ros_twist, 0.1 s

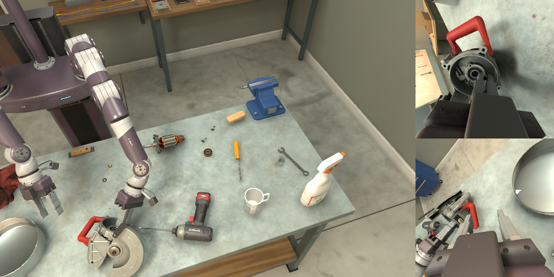R 621 -16 1073, 58 10 -81, -31 -89 -34, 56. L 683 189 970, 50 -55 -67, -33 59 -73, 8. Base. Camera 1205 388 2007, -60 16 -78, 30 95 -3

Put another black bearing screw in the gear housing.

right_twist: {linear: {x: 0.000, y: 0.000, z: 0.000}, angular: {x: 0.00, y: 0.00, z: 0.00}}
right_gripper: {position: 0.056}
left_twist: {linear: {x: 0.004, y: 0.002, z: -0.003}, angular: {x: -0.01, y: 0.03, z: 0.00}}
left_gripper: {position: 0.018}
cmd_vel: {linear: {x: 0.000, y: 0.000}, angular: {z: 0.00}}
